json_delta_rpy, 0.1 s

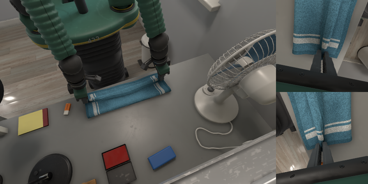R 405 -143 35, -1 -17 -98, 100 -4 0, 7. L 428 268 34, 0 17 -99, -100 4 0, 7. Base. Camera 780 10 655, -45 16 -88, 37 93 -2

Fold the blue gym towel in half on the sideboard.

{"right": {"position": {"x": -0.4, "y": -0.1, "z": -0.2}, "rotation": {"roll": -0.1, "pitch": 0.1, "yaw": 0.0}, "grip": 0.25}, "left": {"position": {"x": 0.6, "y": -0.5, "z": 0.4}, "grip": 0.26}}
